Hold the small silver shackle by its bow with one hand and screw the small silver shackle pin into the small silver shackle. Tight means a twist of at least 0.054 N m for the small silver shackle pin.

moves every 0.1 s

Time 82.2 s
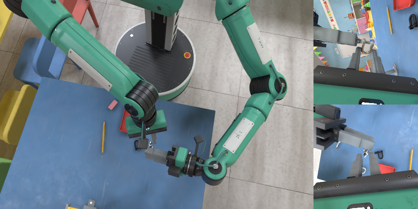C575 R494690272508592461405496470016e422616355 L492692263405519526507591458023e599695323

R500499502495451521500
R499499502495452521500e499507497
R499499502495452521500
R499498501495451521500
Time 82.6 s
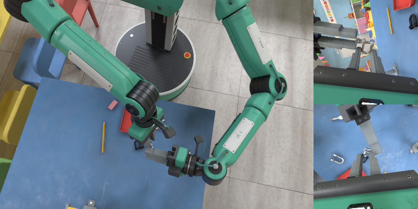C575 R494690272508592461455468417016e421619354 L492692263405519526506591458023e599694323

R499499501495452521500
R499499501495452521500
R500499502495452521500
R499499501495452521500
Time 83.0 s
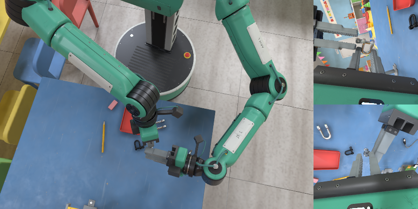C575 R494690272507592461532461414016e419622353 L492692263405519526506591458023e599694323

R499500501495452520500e501505498
R499501501495454520500
R500500501496459518484
R500500501497473512500
